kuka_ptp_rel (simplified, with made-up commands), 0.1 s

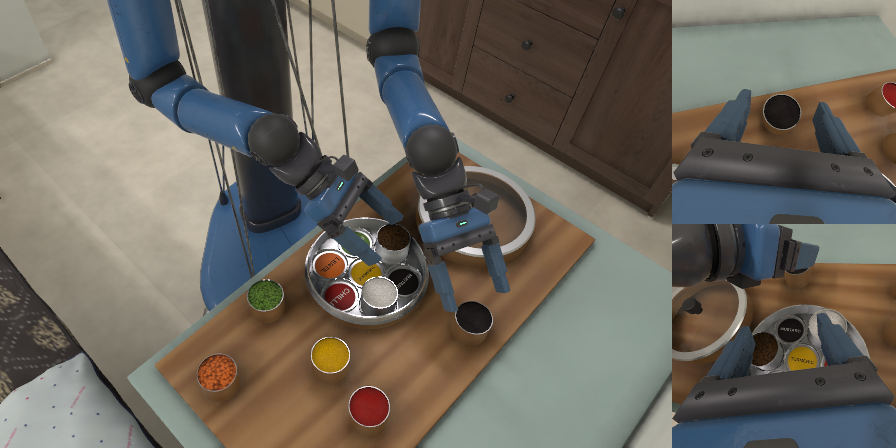R joints -18 -14 123 17 -57 160, 477 -32 892, 67 47 -58, 57 -82 -1, 78. L joints -23 7 99 -16 -53 -161, 624 43 876, 81 -10 -59, -12 -99 0, 78. Torso joints 650. Camera 897 -353 1613, -53 30 -80, 48 88 1

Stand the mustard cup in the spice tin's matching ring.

R: PTP_REL {A1 3.45, A2 1.05, A3 -0.75, A4 1.68, A5 -1.16, A6 -2.12}
R: GRIP(81.0)
L: PTP_REL {A1 0.07, A2 -0.04, A3 0.03, A4 0.20, A5 0.06, A6 -0.23}
